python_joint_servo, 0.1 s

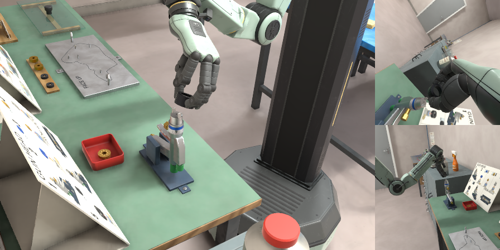R joints 11 25 103 43 -95 -74, 685 31 246, 42 3 -91, 28 95 16, 35, tips 19 27 149, 31 81 150, 8 82 149, -14 51 67. Torso joints 684. Base. Camera 1302 503 747, -64 -48 -60, -63 77 5
arm.servo_j([0.197, 0.436, 1.789, 0.747, -1.653, -1.293])
arm.gripper.move(0.035)
arm.move_thumb(0.019, 0.027, 0.149)
arm.move_index(0.031, 0.081, 0.150)
arm.move_middle(0.008, 0.082, 0.149)
arm.move_ring(-0.014, 0.051, 0.067)
torso.move(0.684)
base.move(0.000, 0.000, 0.000)

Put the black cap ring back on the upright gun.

arm.servo_j([0.201, 0.545, 1.647, 0.732, -1.789, -1.293])
arm.gripper.move(0.020)
arm.move_thumb(0.021, 0.045, 0.145)
arm.move_index(0.030, 0.069, 0.147)
arm.move_middle(0.007, 0.076, 0.147)
arm.move_ring(-0.014, 0.051, 0.068)
